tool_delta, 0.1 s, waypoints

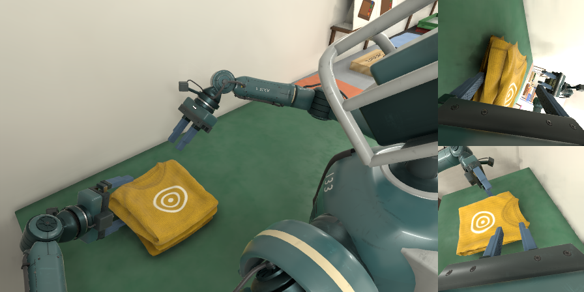R -124 494 653, -62 65 -43, -57 0 82, 34. L -243 557 494, 45 43 78, 22 -90 37, 110. Base. Camera 638, -1 62 79, 100 1 0

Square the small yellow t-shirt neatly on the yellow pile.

R500500500501500499500 L499501506500500500501 B500500500
